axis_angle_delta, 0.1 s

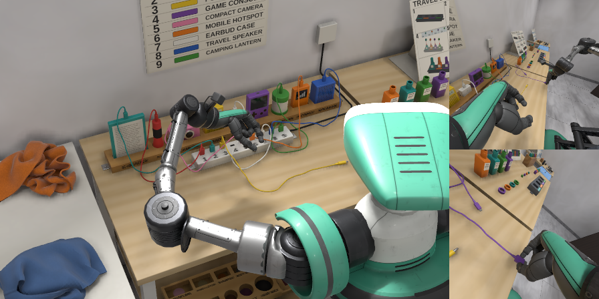R 392 -271 61, 0 5 -100, 2 -100 -5, 4, tips 15 33 124, 16 59 126, 7 44 65, -10 41 57, -21 40 52. L 489 107 232, -60 -42 -68, -57 82 0, 11, tips 15 -28 124, 15 -66 125, 6 -43 75, -10 -40 66, -21 -39 60. Base. Camera -598 686 1324, 68 -30 -67, -40 -91 1

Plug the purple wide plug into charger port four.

right position: 0.8 2.5 2.1; rotation: 0.86 -0.07 0.51 9.9; gripper: 0.0; thumb: 0.1 1.2 -0.3; index: 0.2 -1.2 -0.5; middle: 0.0 0.1 -0.2; ring: 0.0 0.0 0.0; little: 0.0 0.0 -0.1
left position: -0.6 -1.1 1.1; gripper: 1.2; thumb: 0.0 0.1 0.0; index: 0.0 0.0 0.0; middle: 0.0 0.0 0.1; ring: 0.0 0.0 -0.1; little: 0.0 0.0 0.0
base: 0.0 0.0 0.0
